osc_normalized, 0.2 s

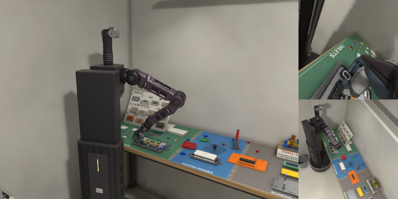R 151 -166 7, 0 0 -100, 33 95 0, 12, tips 15 22 91, 15 55 93, 5 38 53, -8 36 47, -19 35 43. Base. Camera -1351 -612 754, 94 23 -27, 24 -97 1

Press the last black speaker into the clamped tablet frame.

[0.000, 0.000, 0.000, 0.000, 0.000, 0.000, 0.65, 0.002, 0.014, -0.007, 0.002, -0.001, -0.006, 0.000, -0.006, 0.038, 0.000, -0.007, 0.020, -0.001, -0.006, 0.013, 0.000, 0.000, 0.000]
